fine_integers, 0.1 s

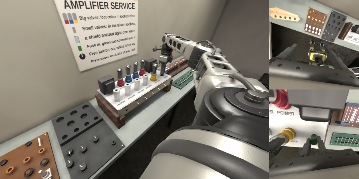R 386 -678 157, 0 0 -100, 22 -97 0, 22. L 373 155 578, 0 0 -100, 0 -100 0, 110. Base. Head -48 38. Camera 97 -64 500, 53 -59 -61, -74 -67 0
38634,-67763,15675,31209,3549,71,2197,37267,15484,57803,31394,37,44,11000,0,0,0,-8368,6613

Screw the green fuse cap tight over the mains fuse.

38802,-67787,15698,31256,-3016,68,1808,37333,15479,57786,31394,37,35,11000,-8,-3,-3,-8361,6611
